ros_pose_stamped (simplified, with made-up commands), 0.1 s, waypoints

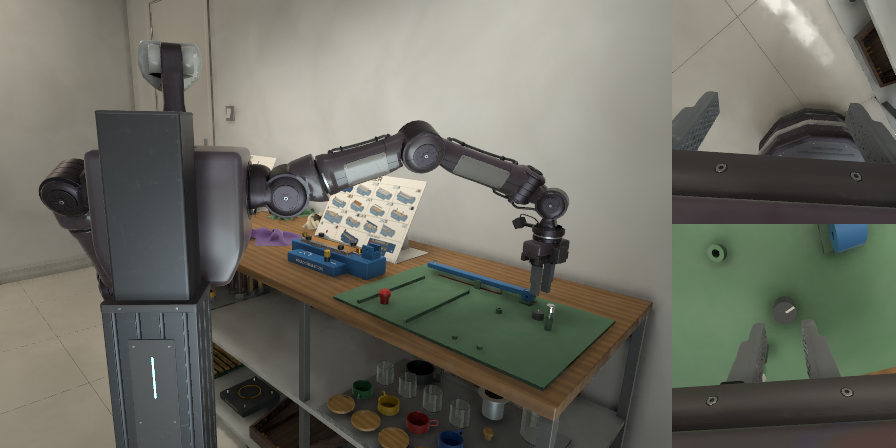R 81 -832 844, 0 0 -100, 44 -90 0, 30. L 554 185 649, 0 0 -100, 0 -100 0, 110. Base. Camera -895 -274 1237, 97 -6 -23, -6 -100 2
right_pose: {position: {x: 0.0812, y: -0.8316, z: 0.8441}, orientation: {x: -0.974, y: -0.228, z: 0.000, w: 0.002}}
right_gripper: {position: 0.0300}
left_pose: {position: {x: 0.5536, y: 0.1847, z: 0.6485}, orientation: {x: -1.000, y: 0.000, z: 0.001, w: 0.001}}
left_gripper: {position: 0.1100}
base: {forward: 0.0000, left: 0.0000, turn_left: 0.000}

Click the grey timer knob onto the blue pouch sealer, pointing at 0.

right_pose: {position: {x: 0.0791, y: -0.8346, z: 0.8432}, orientation: {x: -0.975, y: -0.222, z: -0.001, w: -0.001}}
left_pose: {position: {x: 0.5540, y: 0.1852, z: 0.6480}, orientation: {x: -1.000, y: 0.000, z: 0.001, w: 0.001}}
base: {forward: -0.0005, left: -0.0005, turn_left: 0.000}
